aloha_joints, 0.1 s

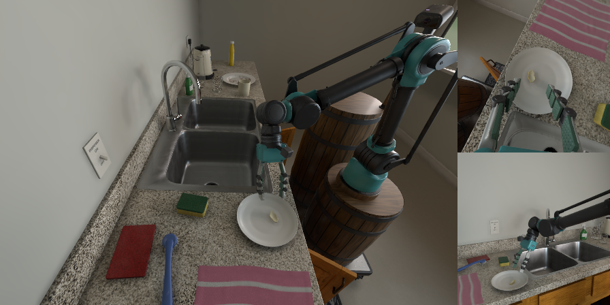R joints 75 14 112 31 87 95, 493 -569 1003, 51 9 -86, 17 -98 0, 58. Camera 920 -728 1519, -77 2 -64, -1 100 4
[1.301, 0.242, 1.960, 0.539, 1.523, 1.654, 0.50]

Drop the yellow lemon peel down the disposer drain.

[1.292, 0.247, 1.976, 0.539, 1.520, 1.662, 0.41]
